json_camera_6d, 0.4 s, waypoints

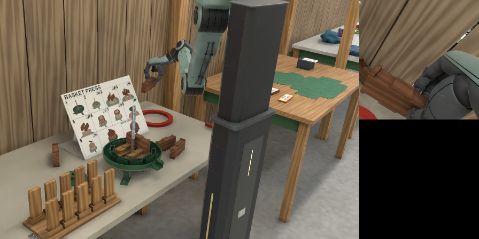R -150 -216 2227, -25 84 48, -88 -41 26, 20, tips 20 34 149, 30 74 150, 8 74 149, -14 51 67. Base. Camera 930, 8 -91 -41
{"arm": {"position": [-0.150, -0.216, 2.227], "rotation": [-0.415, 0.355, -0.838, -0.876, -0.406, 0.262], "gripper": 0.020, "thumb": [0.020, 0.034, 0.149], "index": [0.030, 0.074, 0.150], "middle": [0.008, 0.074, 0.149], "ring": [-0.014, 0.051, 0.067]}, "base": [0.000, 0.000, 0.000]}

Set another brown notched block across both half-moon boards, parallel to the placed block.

{"arm": {"position": [-0.170, -0.198, 2.063], "rotation": [-0.112, 0.391, -0.914, -0.961, -0.276, 0.000], "gripper": 0.006, "thumb": [0.023, 0.062, 0.139], "index": [0.028, 0.060, 0.145], "middle": [0.008, 0.062, 0.145], "ring": [-0.014, 0.051, 0.067]}, "base": [0.000, 0.000, 0.000]}
